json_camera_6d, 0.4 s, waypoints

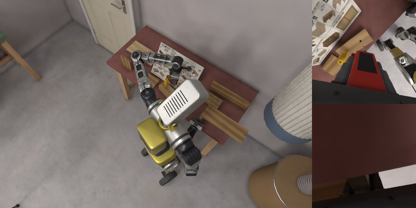R 375 82 1624, 60 -80 10, -79 -56 27, 18. L 140 -174 1488, 1 44 90, -17 89 -43, 42. Base. Camera 1580, -2 -43 -90
{"right": {"position": [0.375, 0.082, 1.624], "rotation": [0.158, 0.241, 0.958, -0.786, -0.557, 0.269], "gripper": 0.018}, "left": {"position": [0.140, -0.174, 1.488], "rotation": [0.985, 0.148, -0.087, -0.171, 0.888, -0.428], "gripper": 0.042}, "base": [0.000, 0.000, 0.000]}

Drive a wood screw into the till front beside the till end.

{"right": {"position": [0.375, 0.080, 1.620], "rotation": [0.185, 0.253, 0.950, -0.785, -0.543, 0.297], "gripper": 0.000}, "left": {"position": [0.140, -0.174, 1.488], "rotation": [0.985, 0.148, -0.087, -0.171, 0.888, -0.428], "gripper": 0.032}, "base": [0.000, 0.000, 0.000]}
